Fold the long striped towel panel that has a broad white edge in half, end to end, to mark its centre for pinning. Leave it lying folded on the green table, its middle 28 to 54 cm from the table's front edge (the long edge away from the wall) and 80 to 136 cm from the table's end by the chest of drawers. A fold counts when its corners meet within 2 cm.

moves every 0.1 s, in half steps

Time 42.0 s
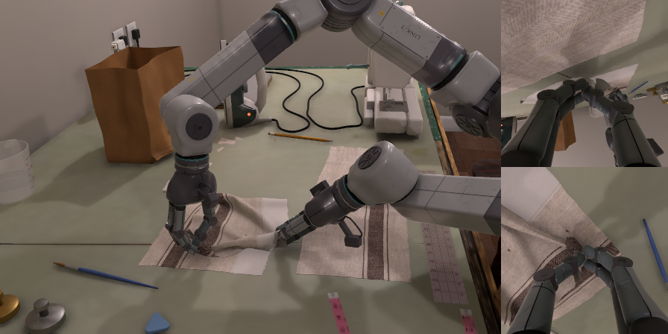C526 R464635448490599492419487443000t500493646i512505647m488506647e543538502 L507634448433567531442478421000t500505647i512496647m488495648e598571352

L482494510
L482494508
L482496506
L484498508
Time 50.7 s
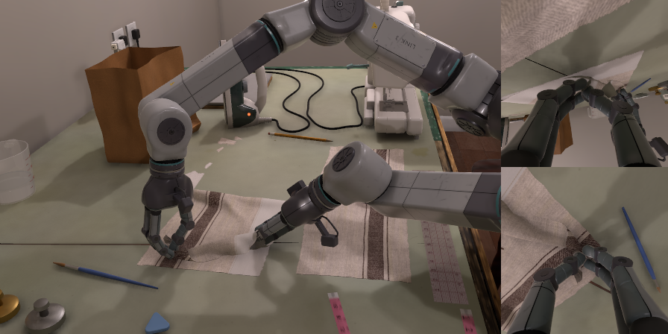C526 R454635446490599493419488442000t500493646i512505647m488506647e538544496 L497634449433567531442479422000t500505647i512496647m488495648e597572358

hold
hold
hold
hold
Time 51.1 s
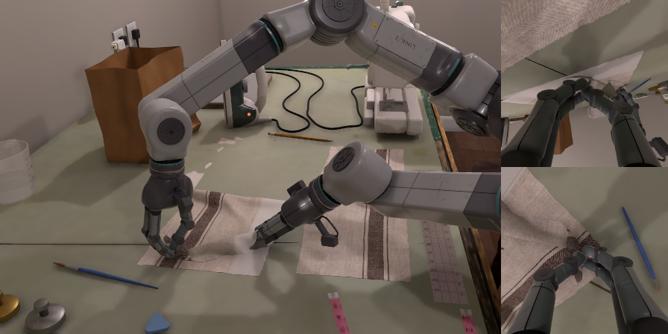C526 R454635446490599493419488442000t500493646i512505647m488506647e538544496 L497634449433567531442479421000t500505647i512496647m488495648e597572358

hold
hold
hold
hold
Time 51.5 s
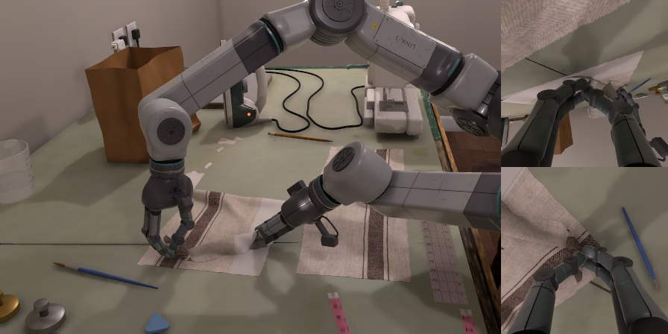C526 R454635446490599493419488442000t500493646i512505647m488506647e538544496 L497634449433567531442479421000t500505647i512496647m488495648e597572358

hold
hold
hold
hold
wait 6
